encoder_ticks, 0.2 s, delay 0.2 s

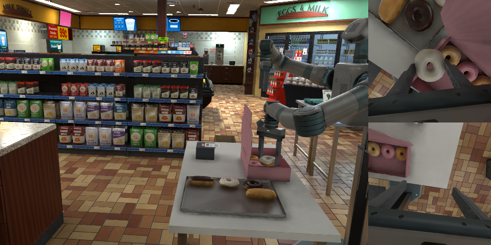R joints 108 65 -79 123 -68 108 -117, 447 -345 414, 0 0 -100, 0 -100 0, 128. L joints 73 35 -89 120 74 -90 133, 486 124 113, 0 0 -100, 74 -68 -1, 78. Torso joints 776. Base. Camera 830 1578 630, 5 -97 -23, -100 -6 2
3272,2782,1147,3452,1271,3272,716,128,2882,2443,1034,3417,2888,1028,3561,78,776,0,0,2048

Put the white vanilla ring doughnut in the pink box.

3272,2783,1147,3452,1271,3272,716,128,2878,2232,1026,3362,2878,991,3725,78,776,0,0,2048
